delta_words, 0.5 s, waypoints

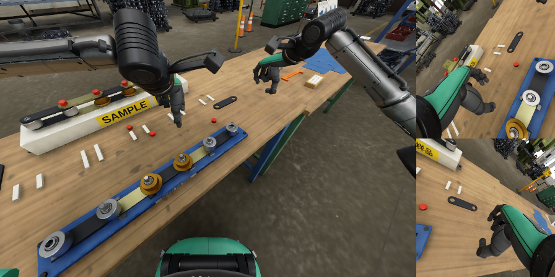R 194 272 460, 0 100 0, -33 0 94, 30, tips 16 16 108, 16 79 109, 6 44 74, -10 40 66, -21 39 60. L -82 260 303, 2 100 -1, 11 -1 -99, 53, tips 15 -12 124, 24 -81 125, 7 -80 125, -10 -40 66, -22 -39 60. Base. Head 0 40. Camera 389, 0 77 64, 100 0 0

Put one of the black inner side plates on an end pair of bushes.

R left 95 down 49 away 59 ccw 15 close 12t500509499i501491497m500500497r500500496l501501497 L left 111 up 35 away 39 tipaway 1 cw 4 close 1t500501500i500500500m500500500r500500499l500500500 B500500500
